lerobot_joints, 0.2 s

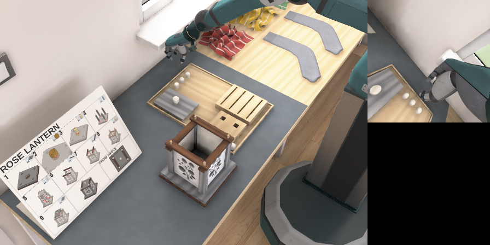R joints 78 71 61 12 0, 232 -714 158, 0 1 -100, 21 -98 -1, 15, tips 15 26 124, 15 68 125, 7 43 75. Torso joints 780. Base. Camera 1123 52 1197, -49 -40 -77, -63 78 -1
{"j1.pos": 77.6, "j2.pos": 71.1, "j3.pos": 60.6, "j4.pos": 11.7, "j5.pos": 0.0, "grip.pos": 16, "thumb_x.pos": 14.9, "thumb_y.pos": 25.6, "thumb_z.pos": 124.0, "index_x.pos": 15.4, "index_y.pos": 68.1, "index_z.pos": 125.2, "middle_x.pos": 6.5, "middle_y.pos": 43.3, "middle_z.pos": 74.6, "t1.pos": 779.6, "forward.pos": 0.0, "left.pos": 0.0, "turn_left.pos": 0.0}

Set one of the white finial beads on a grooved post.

{"j1.pos": 77.6, "j2.pos": 76.1, "j3.pos": 57.2, "j4.pos": 9.8, "j5.pos": 0.1, "grip.pos": 16, "thumb_x.pos": 15.0, "thumb_y.pos": 25.5, "thumb_z.pos": 124.0, "index_x.pos": 14.5, "index_y.pos": 67.8, "index_z.pos": 125.2, "middle_x.pos": 6.5, "middle_y.pos": 43.4, "middle_z.pos": 74.8, "t1.pos": 779.6, "forward.pos": 0.0, "left.pos": 0.0, "turn_left.pos": 0.0}
